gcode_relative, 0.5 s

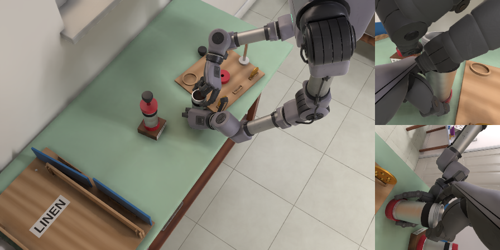R 325 -3 130, 65 29 -70, -41 91 0, 58, tips 15 10 124, 24 83 125, 5 84 125, -11 40 66, -27 38 60. L 330 -2 20, -5 -61 -79, -100 8 -1, 54, tips 16 -10 124, 23 -79 125, 5 -80 125, -12 -43 56, -28 -40 50. Base. Camera 377 876 1419, 0 -51 -86, -100 1 -1

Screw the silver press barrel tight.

T1 G91 G1 X2.7 Y-1.6 Z0.8 A-0.3 B0.1 C44.8 S51.3
T1 M100 (thumb) -0.4 4.7 0.0
T1 M100 (index) 0.1 -5.2 0.0
T1 M100 (middle) 0.0 -5.1 0.0
T2 G91 G1 X-0.7 Y-1.4 Z-0.3 A0.0 B-0.2 C-45.1 S38.7
T2 M100 (thumb) -1.1 0.3 0.1
T2 M100 (index) 0.5 -1.3 -0.1
